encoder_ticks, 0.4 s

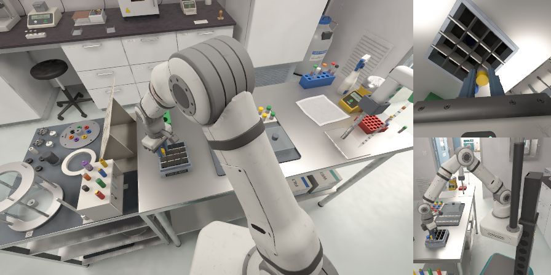R joints -54 35 102 0 42 -19, 378 436 76, 1 0 -100, -96 29 -1, 21. Torso joints 554. Base. Head 13 51. Camera -2 167 700, 61 14 -78, 22 -97 0
1434,2452,3212,2043,2526,1835,21,554,0,0,2048,2196,2628

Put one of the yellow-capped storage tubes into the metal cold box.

1433,2455,3213,2042,2521,1836,36,554,0,0,2048,2196,2628
